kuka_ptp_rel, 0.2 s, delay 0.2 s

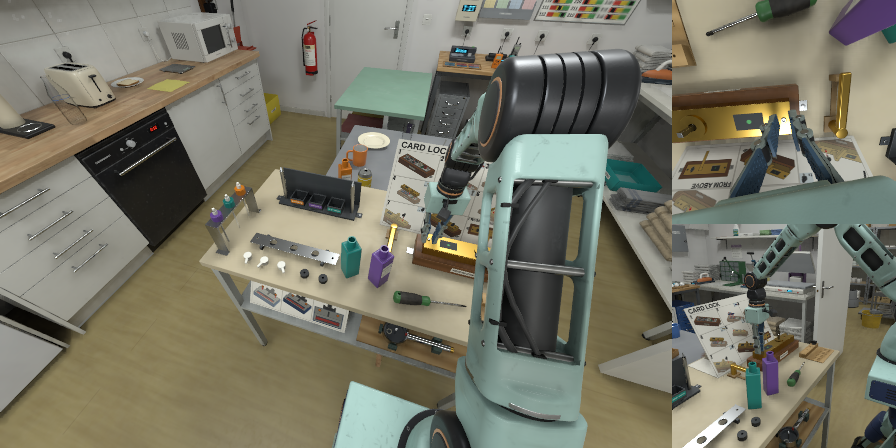R joints -13 38 -12 95 10 48 -13, 556 34 92, 0 -1 -100, -17 99 0, 19. Torso joints 405. Base. Camera -4 159 681, 65 20 -73, 30 -95 0

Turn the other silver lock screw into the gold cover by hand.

PTP_REL {A1 4.42, A2 -0.30, A3 6.27, A4 0.36, A5 -5.61, A6 -0.41, A7 -21.59}
